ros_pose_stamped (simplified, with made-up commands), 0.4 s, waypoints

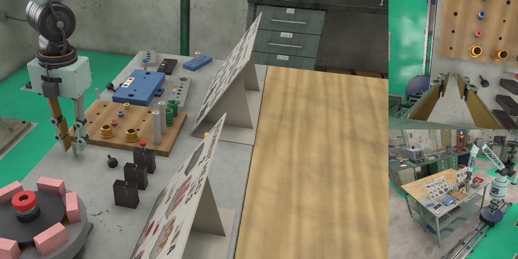R 492 -351 898, -1 1 -100, 1 -100 -1, 30. Base. Camera -253 -853 1515, 81 18 -56, 23 -97 2
pose: {position: {x: 0.4919, y: -0.3514, z: 0.8984}, orientation: {x: -1.000, y: -0.005, z: 0.003, w: 0.003}}
gripper: {position: 0.0302}
base: {forward: 0.0000, left: 0.0000, turn_left: 0.000}

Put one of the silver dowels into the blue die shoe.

pose: {position: {x: 0.4917, y: -0.3513, z: 0.8954}, orientation: {x: -1.000, y: -0.005, z: 0.001, w: 0.001}}
gripper: {position: 0.0002}
base: {forward: -0.0001, left: 0.0000, turn_left: 0.000}
